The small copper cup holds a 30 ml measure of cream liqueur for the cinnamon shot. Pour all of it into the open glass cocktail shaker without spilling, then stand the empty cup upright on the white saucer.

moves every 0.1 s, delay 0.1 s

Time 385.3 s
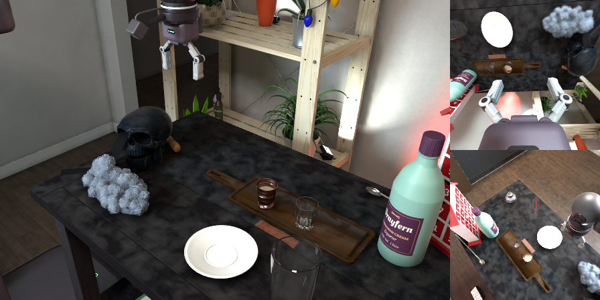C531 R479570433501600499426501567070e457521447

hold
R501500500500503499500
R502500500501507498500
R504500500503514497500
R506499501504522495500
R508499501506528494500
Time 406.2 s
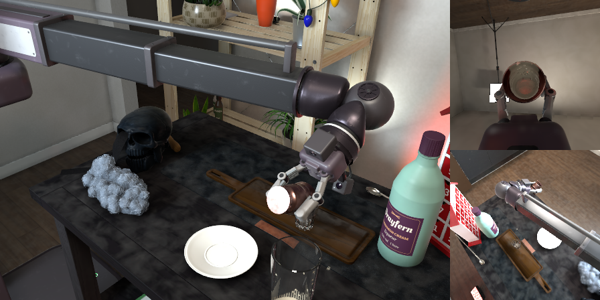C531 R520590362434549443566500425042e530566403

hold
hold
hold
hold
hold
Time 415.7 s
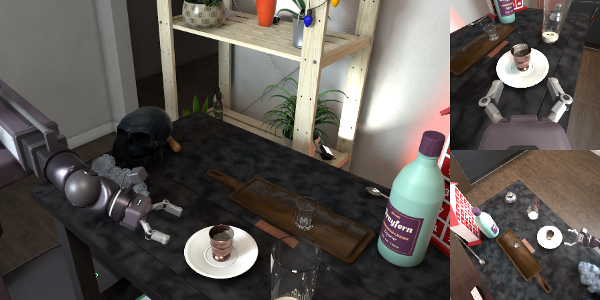C531 R473639405592534479478500402070e412622434

hold
hold
hold
hold
hold
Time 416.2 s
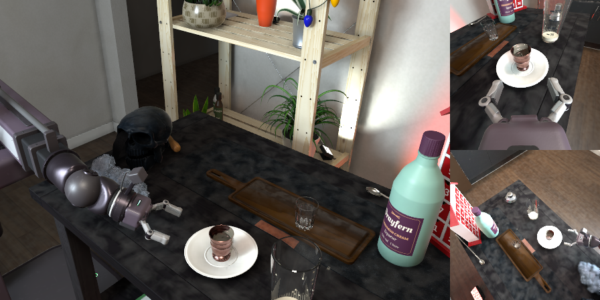C531 R473639405592534479478500402070e412622434

hold
hold
hold
hold
hold
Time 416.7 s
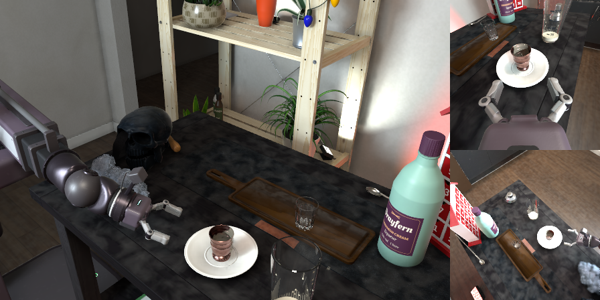C531 R473639405592534479478500402070e412622434

hold
hold
hold
hold
hold
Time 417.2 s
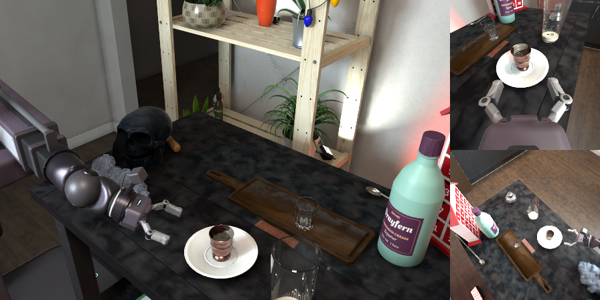C531 R473639405592534479478500402070e412622434

done
